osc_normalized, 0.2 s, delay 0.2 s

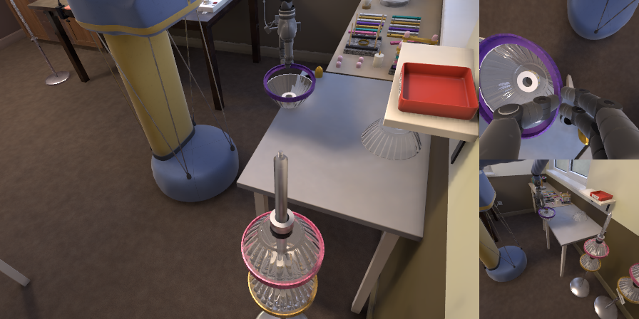R 606 78 859, 5 -7 -100, -51 85 -9, 0, tips 0 -10 174, 15 11 177, -15 10 178. Base. Camera 1082 -972 1500, -42 56 -71, 85 51 -10

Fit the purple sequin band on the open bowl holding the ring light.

[-0.005, 0.011, -0.062, -0.065, -0.046, -0.001, 1.00, 0.000, 0.000, 0.000, 0.000, 0.000, 0.000, 0.000, 0.000, 0.000, 0.000, 0.000, 0.000]
